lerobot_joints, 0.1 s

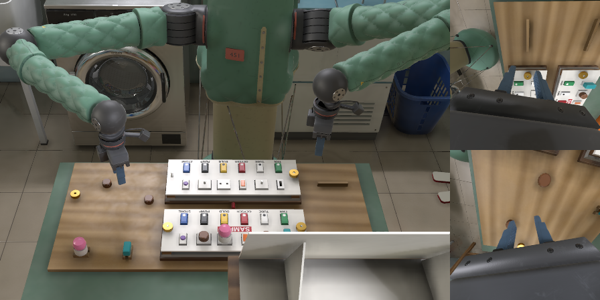R joints 104 62 -95 112 -82 93 -68, 704 -343 92, 0 1 -100, 88 47 0, 38. L joints 136 49 -124 122 116 -78 142, 623 212 165, -1 1 -100, 99 -17 -1, 38. Torso joints 517. Base. Camera 1801 -3 1232, -73 -3 -68, -6 100 2
{"right_j1.pos": 103.6, "right_j2.pos": 62.2, "right_j3.pos": -95.5, "right_j4.pos": 112.4, "right_j5.pos": -81.5, "right_j6.pos": 93.0, "right_j7.pos": -67.6, "right_grip.pos": 35, "left_j1.pos": 135.7, "left_j2.pos": 48.7, "left_j3.pos": -124.0, "left_j4.pos": 121.9, "left_j5.pos": 115.8, "left_j6.pos": -78.5, "left_j7.pos": 142.1, "left_grip.pos": 35, "t1.pos": 516.6, "forward.pos": 0.0, "left.pos": 0.0, "turn_left.pos": 0.0}

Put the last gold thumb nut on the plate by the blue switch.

{"right_j1.pos": 103.4, "right_j2.pos": 66.0, "right_j3.pos": -95.5, "right_j4.pos": 109.4, "right_j5.pos": -82.9, "right_j6.pos": 94.3, "right_j7.pos": -77.5, "right_grip.pos": 35, "left_j1.pos": 133.2, "left_j2.pos": 43.6, "left_j3.pos": -124.8, "left_j4.pos": 121.7, "left_j5.pos": 114.5, "left_j6.pos": -73.4, "left_j7.pos": 152.2, "left_grip.pos": 35, "t1.pos": 516.4, "forward.pos": 0.0, "left.pos": 0.0, "turn_left.pos": 0.0}
